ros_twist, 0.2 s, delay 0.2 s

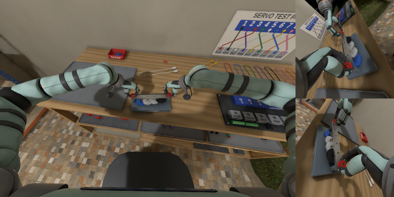R 476 -117 100, -1 -1 -100, 62 78 -2, 18, tips 12 24 104, 21 54 106, 5 55 105. L 468 92 101, 0 1 -100, -33 94 1, 18, tips 13 -24 104, 20 -54 105, 5 -55 105. Base. Head 1 48. Camera 140 1 549, 56 1 -83, 1 -100 0

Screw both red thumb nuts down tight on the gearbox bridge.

right_twist: {linear: {x: 0.004, y: 0.002, z: -0.001}, angular: {x: 0.01, y: 0.00, z: -2.06}}
right_gripper: {position: 0.003}
right_thumb: {thumb_x: 0.007, thumb_y: -0.005, thumb_z: 0.003}
right_index: {index_x: 0.000, index_y: 0.000, index_z: 0.000}
right_middle: {middle_x: 0.001, middle_y: -0.007, middle_z: 0.000}
left_twist: {linear: {x: 0.003, y: -0.003, z: 0.005}, angular: {x: 0.01, y: -0.02, z: -2.07}}
left_gripper: {position: 0.003}
left_thumb: {thumb_x: -0.009, thumb_y: 0.001, thumb_z: 0.002}
left_index: {index_x: 0.000, index_y: 0.000, index_z: 0.000}
left_middle: {middle_x: 0.000, middle_y: 0.000, middle_z: 0.000}
cmd_vel: {linear: {x: 0.000, y: 0.000}, angular: {z: 0.00}}
head: {pan: 0.00, tilt: 0.00}
